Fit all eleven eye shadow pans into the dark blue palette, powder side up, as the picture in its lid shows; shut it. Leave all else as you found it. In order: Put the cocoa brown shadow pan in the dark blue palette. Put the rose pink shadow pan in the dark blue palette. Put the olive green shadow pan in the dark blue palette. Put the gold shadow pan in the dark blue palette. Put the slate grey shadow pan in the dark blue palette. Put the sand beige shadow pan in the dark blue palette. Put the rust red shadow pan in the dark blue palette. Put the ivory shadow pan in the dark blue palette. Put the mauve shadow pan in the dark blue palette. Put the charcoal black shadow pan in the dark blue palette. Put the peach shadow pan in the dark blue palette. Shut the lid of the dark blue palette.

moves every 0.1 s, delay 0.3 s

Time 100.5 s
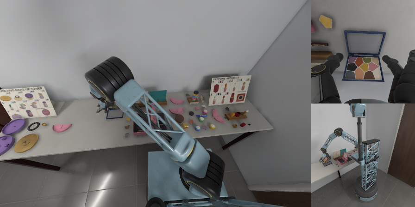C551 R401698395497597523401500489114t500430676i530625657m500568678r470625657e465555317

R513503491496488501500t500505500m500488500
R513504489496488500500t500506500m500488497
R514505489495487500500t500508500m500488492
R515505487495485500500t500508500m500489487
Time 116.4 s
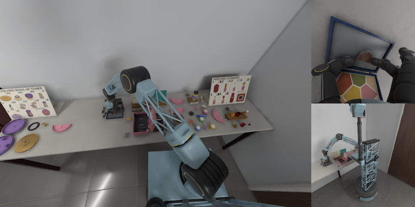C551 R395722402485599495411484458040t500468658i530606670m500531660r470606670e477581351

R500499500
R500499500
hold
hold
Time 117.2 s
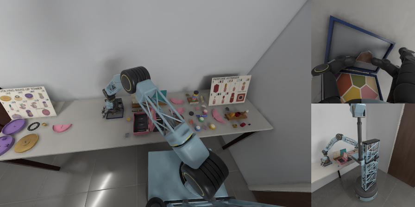C551 R395723402485599494411485458040t500468658i530606670m500531660r470606670e477582351

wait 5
Rt500501500m500497499
Rt500501500m500499500
Rt500499500m500501500
hold
Rt500498500m500502500
Rt500498500m500502500
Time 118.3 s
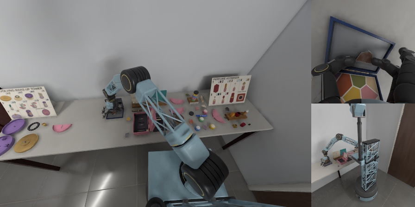C551 R396723401485599494411484458041t500468658i530606670m500532660r470606670e477582351

Rt500496500m500503501
Rt500496500m500502500
Rt500496500
hold
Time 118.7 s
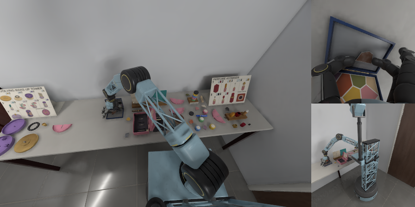C551 R396723401485599494411484458044t500467658i530606670m500533660r470606670e477582351

R501497500500500499500
R503493499500501498500
R511486496499503496500i500504497r500504497
R522478492498506492500t500500501i500511493r500511493
R537472488497509486500t500501501i500513491r500513491
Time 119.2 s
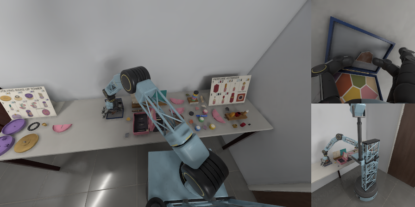C551 R396723401486599494410485458049t500463657i530606670m500535660r470606670e477581351

R550473482495512480500i500511492r500511492
R556480481494513477500i500509493r500509493
R554489482493512478500
R543498486493509482500i500504497r500504497
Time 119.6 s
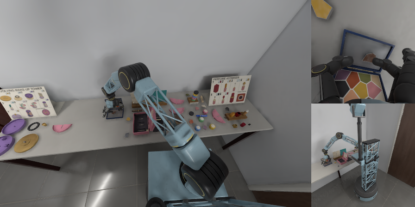C551 R404715398496600493406494465050t500462658i530615665m500535660r470615665e477574347

R529503490494506487500
R516505495496503492500
hold
R502501499
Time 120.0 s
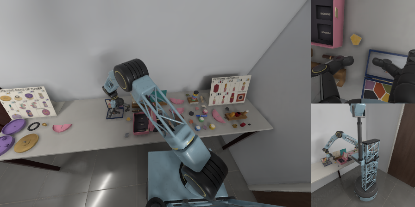C551 R423709392518597485403515479049t500463658i530624658m500535660r470624658e476569342

hold
hold
hold
hold
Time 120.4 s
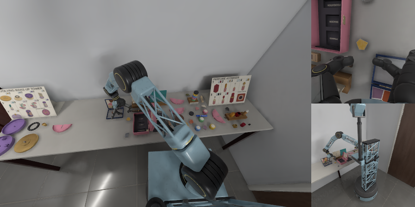C551 R429711390526594480404523482049t500463658i530625657m500535660r470625657e475571343

hold
R500501500
R500503500
R500504499
R500505499
R500505499
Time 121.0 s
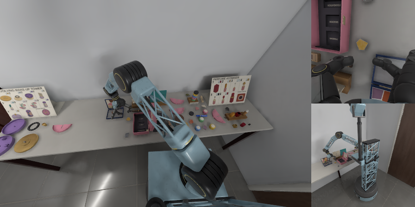C551 R429711390527594479404523482049t500463658i530625657m500535660r470625657e475571343

R500505499
R500504500
hold
hold
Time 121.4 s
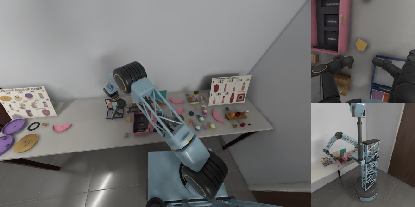C551 R429713389527594479404523482049t500463658i530625657m500535660r470625657e474572343

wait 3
R500499502
R498499506
R496500511
R495501513
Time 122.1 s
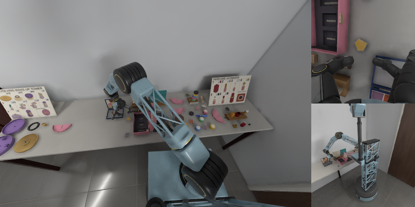C551 R429714389527594479404523482049t500463658i530625657m500535660r470625657e474573343

R495501512
R495500512r500499501
R495499512
R496500509r500500499
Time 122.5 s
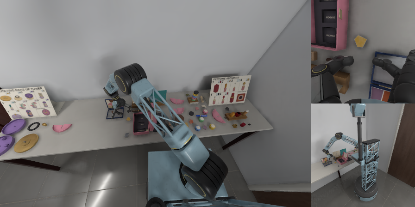C551 R428714393527594479404523482049t500463658i530625657m500535660r470625657e474576345

R498500505
R499500502
Rr500503497
R501500499r500503497
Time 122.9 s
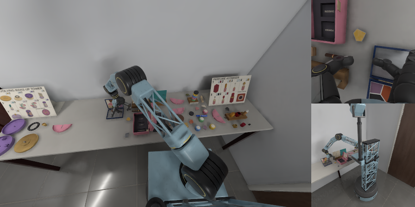C551 R426714397527594479404523482049t500463658i530625657m500535660r470624658e473579347

R501499497r500503497
R501495496
R501491496r500503497
R502491497r500503497
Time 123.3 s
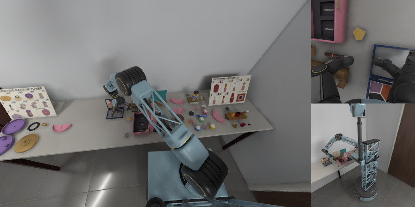C551 R425714398527594479404523482049t500463658i530625657m500535660r470620661e473580347

R502494497r500503497
Rr500504497
hold
hold
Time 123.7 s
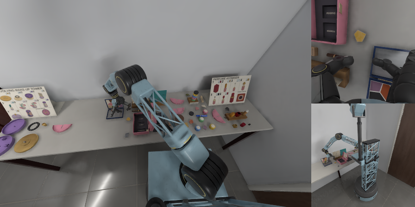C551 R426711396527594480404523482049t500463658i530625657m500535660r470617663e474577346

Rr500505496
Rr500505496
hold
hold
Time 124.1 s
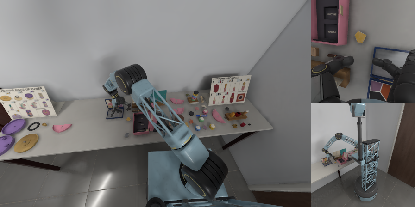C551 R426711396527594480404523482049t500463658i530625657m500535660r470620661e474576346

R506495499500503500500t500503500m500496500
R513490498500507500500t500502500m500496499
R525480496500513501500t500507498i500497503m500488496r500499501e518472497
R536474494500519502500t500501500i500500499m500499500r500502498e527461496
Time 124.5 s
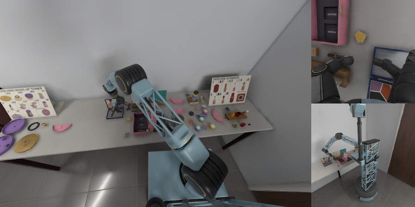C551 R426711396527594479404523482049t500463658i530625657m500535660r470623659e474576346

R547465493500524503500t500504498i500499500m500494498r500501499e538450494
R553461491499528504500t500499500i500502498m500504502r500503497e545446492
R557459491499530504500
R557460491500530503500
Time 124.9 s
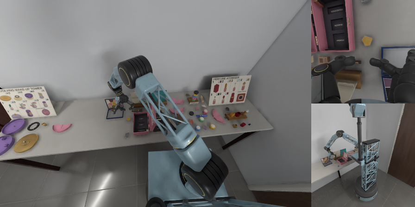C551 R437703394520595475402522502038t500467658i530623659m500528659r470622659e481566344

R558461492500530503500r500504496
R558463492501530503500
R560467494501531503500
R561471495501532503500
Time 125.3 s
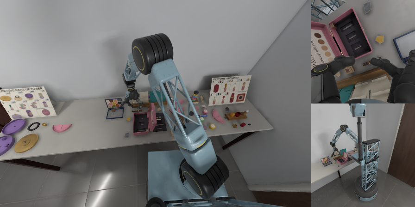C551 R456689391506596471408517537040t500467658i530625657m500530660r470622659e499545339

R562477498501532502500
R564483500502532502500e535475476
R564491501503533502500e531480479
R564498503503533502500e529485484
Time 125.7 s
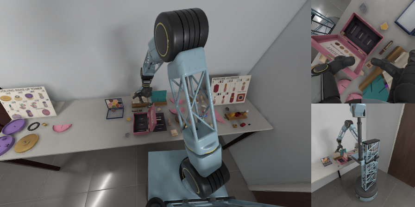C551 R482674388487596476436511576041t500467658i530625657m500531660r470622659e518528330

R564506505503533501500
R564512507503532501500
R562516507503532501500
R562519508504532500500
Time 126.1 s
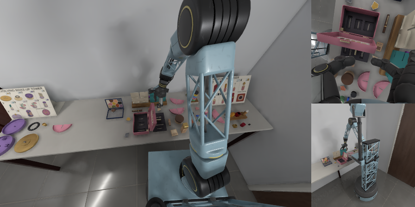C551 R508671389475596489477506597041t500467658i530625657m500531660r470622659e532519321

R561522509504531499500
R561524510504531499500
R561526511503531499500e521509517
R560526512503531498500e522511519
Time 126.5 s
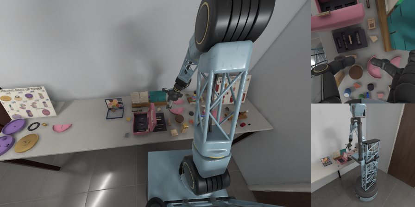C551 R533678392472596505522501598041t500467658i530625657m500531660r470622659e542518321

R558527512503530498500e524513521
R558527514504529498500
R559528515503529497500
R559528516503529497500
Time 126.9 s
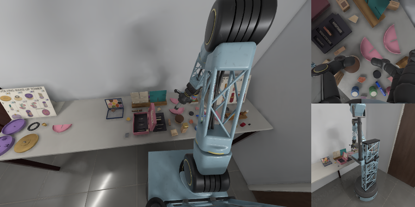C551 R557688396479596520561497579041t500467658i530625657m500531660r470622659e551521328

R557529518503528497500
R558530519503527497500e541525521
R556529520502524497500e531527523
R551528520502523497500
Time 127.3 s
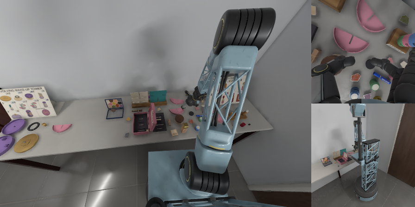C551 R582700402492595529587493548041t500467658i530625657m500531660r470622659e564528337

R546526520502520497500e497529531
R540524519501517497500e491529530
R528518515501512497500e490523523
R517512510501507498500e490516516
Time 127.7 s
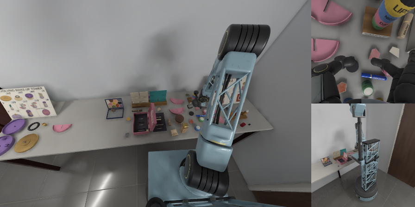C551 R604712409506595532598489516041t500467658i530625657m500531660r470622659e576539346

R507505506501503499500
hold
hold
R500499501
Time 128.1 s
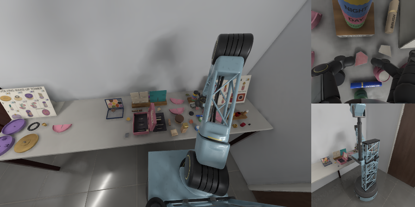C551 R615719413513594531599486500041t500467658i530625657m500531660r470622659e576548355

hold
hold
hold
hold
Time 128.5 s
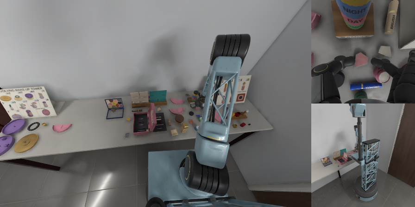C551 R615719414513594531599486500041t500467658i530625657m500531660r470622659e575549356

R499501501
R499504502
R498505503500501500500
R499505503
R498505503
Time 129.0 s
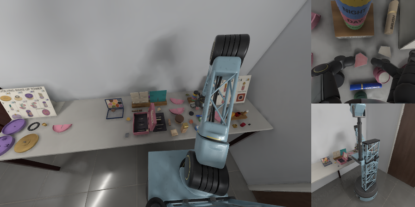C551 R615720414513594531599486500041t500467658i530625657m500531660r470622659e575549356

R498506502
R498505501
R500503500
R501502499
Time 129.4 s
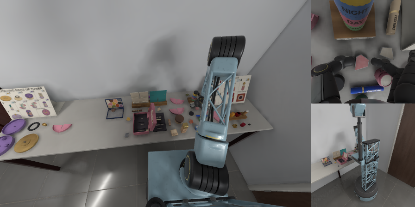C551 R614722415513594531599486499041t500467658i530625657m500531660r470622659e573551358

R500503499
R500503499
R500503499
R501503499
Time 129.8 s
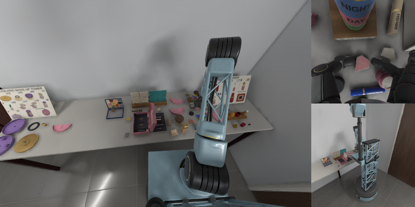C551 R614723415513594531599486499041t500467658i530625657m500531660r470622659e572553360

R500500500
hold
Rt500499501
Rt500500501
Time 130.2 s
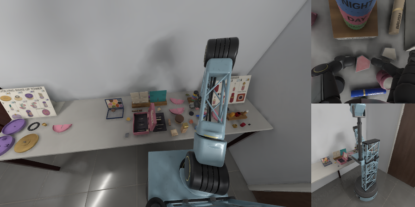C551 R614724415513594531599487500041t500467657i530625657m500531660r470622659e571554361

hold
hold
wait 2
Rt500499501
hold
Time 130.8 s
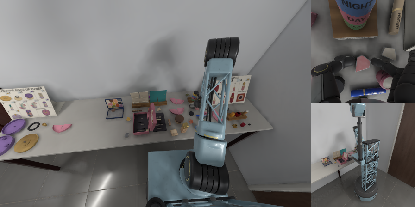C551 R614724415513594531599486500041t500467658i530625657m500531660r470622659e571553360

hold
Rt500504500m500496500r500503497
Rt500505500m500495500
Rt500505500m500495500
Rt500504500m500495500r500503497
Rt500499499m500498499
Rt500500499i500495504m500496498r500500499
R500499500i500493506r500498502
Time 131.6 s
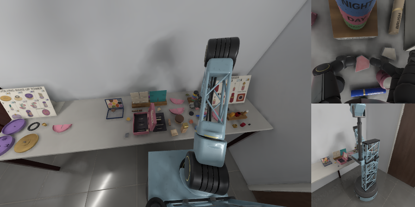C551 R614724415513594531599486500034t500470658i530625657m500527660r470621660e571553360

R500495500t500502499i500493506m500496499r500497503
R498487500500501500500i500492506r500497502
R493480500i500492506m500498500r500498501
R482473500500502500500i500493505r500499501
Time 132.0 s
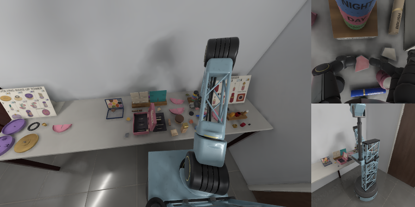C551 R614724415513594531599486500033t500470658i530621660m500526659r470618663e571553360

R469470499500503499500m500497499r500497502
R454469499499504499500t500502500r500497502
R440471499499504499500r500499500e481474478
R436472498499505499500r500499501
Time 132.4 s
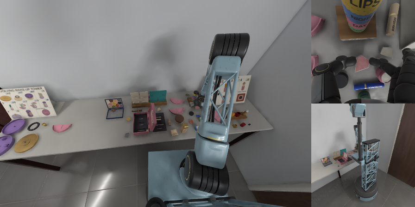C551 R611717415514594531599486498032t500470657i530612667m500526660r470615665e574547354

R430473498498505499500r500498501
R430473498498506498500
R433473499498506499500m500496498e475484484
R431473499499506499500t500503499i500498501m500495498r500497502e473486485
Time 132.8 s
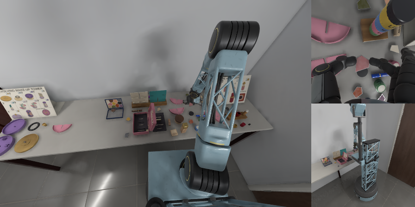C551 R593706415517594530599485493032t500471658i530610668m500526660r470613666e564536346

R430473498498506499500i500497502r500497502e476488486
R433473498498506499500i500497502r500496502
R433474499498505499500i500497502
R431474499499505499500
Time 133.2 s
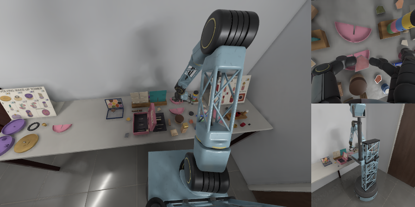C551 R562693414522594526597482484032t500471658i530610668m500526660r470610668e554529338

R431474499499506499500
R431476498498506499500e472500496
R431478497498506499500
R429482495499507499500
